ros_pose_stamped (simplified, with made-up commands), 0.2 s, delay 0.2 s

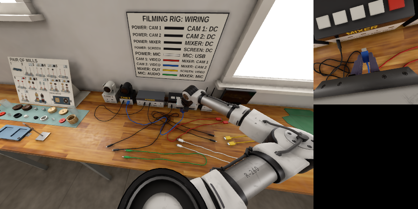R 769 -115 916, 33 -1 -94, 0 -100 1, 19. Base. Camera 251 10 1461, 71 8 -70, 12 -99 0
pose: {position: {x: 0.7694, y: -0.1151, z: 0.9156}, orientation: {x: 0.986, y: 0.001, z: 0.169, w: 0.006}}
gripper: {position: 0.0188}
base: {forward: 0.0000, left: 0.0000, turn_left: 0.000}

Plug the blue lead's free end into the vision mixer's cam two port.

pose: {position: {x: 0.7813, y: -0.1163, z: 0.8987}, orientation: {x: 0.985, y: 0.001, z: 0.173, w: 0.010}}
gripper: {position: 0.0000}
